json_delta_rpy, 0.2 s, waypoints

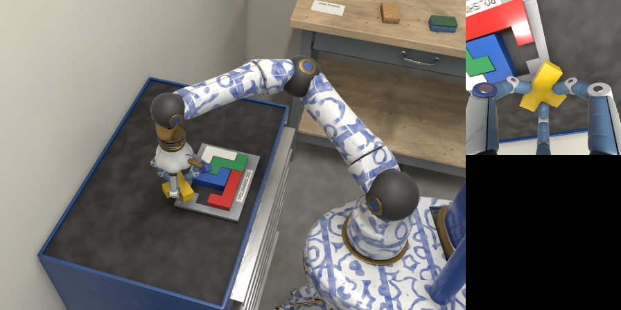R 545 -106 77, 0 -1 -100, 87 49 -1, 35, tips 0 -28 133, 21 12 133, -20 12 133. Base. Camera 425 650 1053, -1 -66 -75, -100 0 1

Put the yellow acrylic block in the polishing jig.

{"arm": {"position": {"x": -26.0, "y": -5.8, "z": -0.3}, "rotation": {"roll": 0.6, "pitch": 0.4, "yaw": 20.0}, "grip": 0.14, "thumb": {"thumb_x": 0.0, "thumb_y": 13.9, "thumb_z": -7.2}, "index": {"index_x": -19.0, "index_y": -10.8, "index_z": -13.9}, "middle": {"middle_x": 18.9, "middle_y": -10.9, "middle_z": -13.8}}}
